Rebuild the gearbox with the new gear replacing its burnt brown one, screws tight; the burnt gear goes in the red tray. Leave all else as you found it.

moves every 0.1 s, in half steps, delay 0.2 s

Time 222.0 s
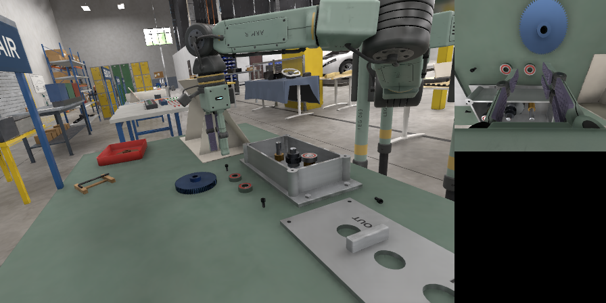C518 R487545404501600500467500594045e569493367

R460540501
R482542498
R494534498
R500520500
R500510500
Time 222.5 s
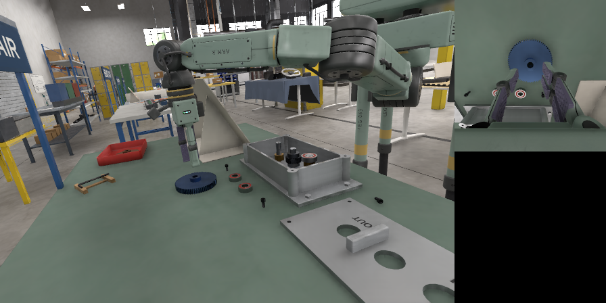C518 R471552404501600500467500594045e556499376

hold
hold
hold
R501520498
R501536498
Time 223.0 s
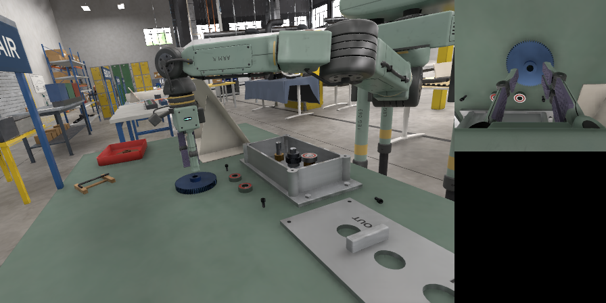C518 R471554404500600500467500594045e556500375

R499536497
R500526500
R500514500
hold
hold
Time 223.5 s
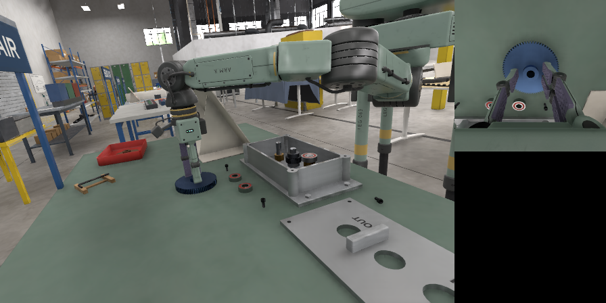C518 R471562404500600500467500595045e556503374

R500500500500500500460
R500500500500500500460
R500500500500500500460
R500500500500500500462
hold
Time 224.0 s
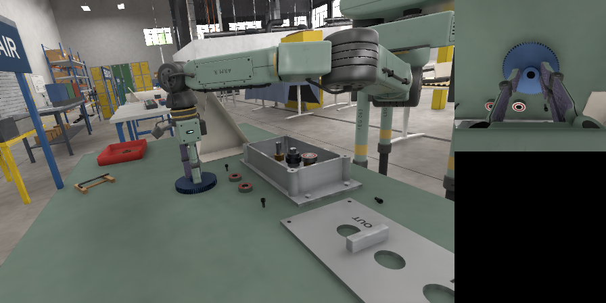C518 R471562404500600500467500594038e556504374

hold
hold
hold
hold
hold
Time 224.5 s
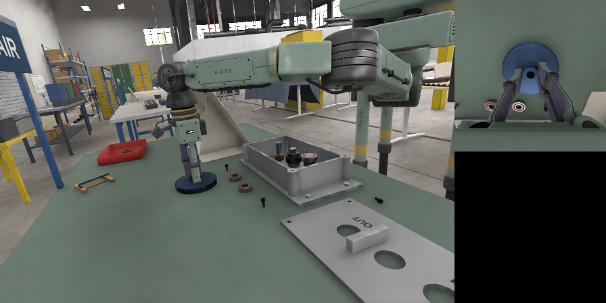C518 R471562404500600500467500594028e556504374

R504470501
R509442503
R519422506
R533418509
R547430512
R559446513e540476475
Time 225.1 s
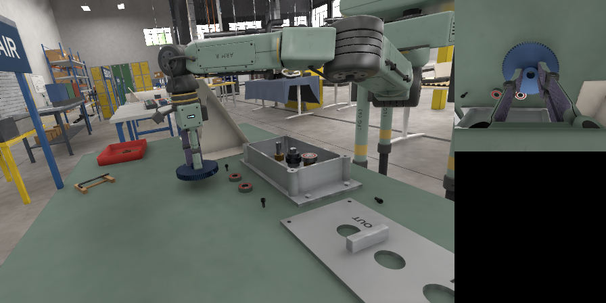C518 R474551405500600500467500594028e558499374

R572458518e548480470
R584468520e557476469
R599478525e563488462
R613484528e564510454
R617490529
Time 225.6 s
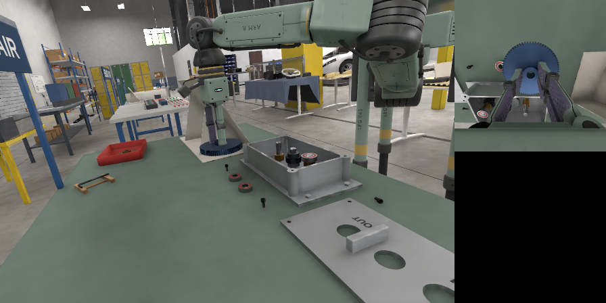C518 R493540409499600500467500594028e570492367

R619494529
R606494525
R586496521503502499500
R556500515
R531506508501500498500
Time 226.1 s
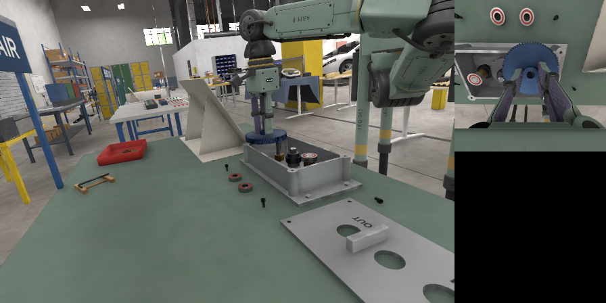C518 R523540417499600500467500595028e589491358

R511504504
R506500502
hold
hold
hold
